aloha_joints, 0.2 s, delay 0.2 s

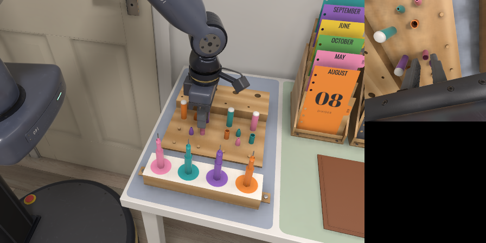R joints -11 55 85 0 40 20, 528 90 50, 0 0 -100, -16 -99 0, 22. Torso joints 545. Base. Camera 535 -436 537, -8 72 -69, 100 10 -2
[-0.189, 0.954, 1.480, 0.001, 0.706, 0.353, 0.20, 0.545, 0.000, 0.000, 0.000]

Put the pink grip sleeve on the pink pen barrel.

[-0.188, 0.996, 1.473, 0.001, 0.671, 0.351, 0.20, 0.545, 0.000, 0.000, 0.000]
